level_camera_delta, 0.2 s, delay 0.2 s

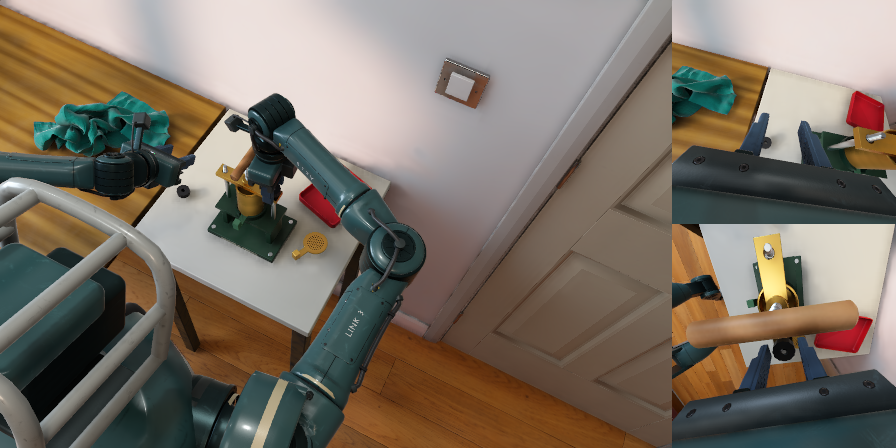R -41 935 605, 0 100 0, 35 0 94, 38. L -236 967 695, 33 65 69, 90 0 -43, 41. Base. Camera 1138, 7 87 49, 100 -9 0

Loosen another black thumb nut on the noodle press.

R500500500500600500500 L500500500 B500500500
